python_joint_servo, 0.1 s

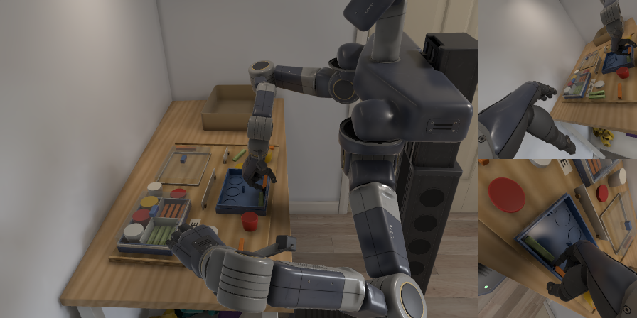R joints 21 85 -102 109 75 -95 80, 330 -88 60, -50 -31 -81, 85 -1 -52, 22, tips 15 21 124, 15 73 126, 6 43 74, -10 40 66, -21 39 60. L joints -91 -66 132 79 113 -97 -58, 403 438 248, 26 -31 -91, -59 70 -41, 96, tips 15 12 123, 21 -106 124, 4 -106 125, -13 -107 122, -28 -104 102. Torso joints 539. Base. Camera 230 926 788, 15 -84 -52, -99 -14 -6
right.servo_j([0.363, 1.485, -1.773, 1.903, 1.301, -1.666, 1.397])
right.gripper.move(0.022)
right.move_thumb(0.015, 0.021, 0.124)
right.move_index(0.015, 0.073, 0.126)
right.move_middle(0.006, 0.043, 0.074)
right.move_ring(-0.010, 0.040, 0.066)
right.move_little(-0.021, 0.039, 0.060)
left.servo_j([-1.582, -1.154, 2.301, 1.383, 1.980, -1.697, -1.008])
left.gripper.move(0.096)
left.move_thumb(0.015, 0.012, 0.123)
left.move_index(0.021, -0.106, 0.124)
left.move_middle(0.004, -0.106, 0.125)
left.move_ring(-0.013, -0.107, 0.122)
left.move_little(-0.028, -0.104, 0.102)
torso.move(0.539)
base.move(0.000, 0.000, 0.000)

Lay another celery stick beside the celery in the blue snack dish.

right.servo_j([0.363, 1.521, -1.744, 1.913, 1.345, -1.682, 1.397])
right.move_index(0.015, 0.072, 0.126)
right.move_middle(0.006, 0.044, 0.074)
left.servo_j([-1.581, -1.153, 2.300, 1.384, 1.979, -1.697, -1.009])
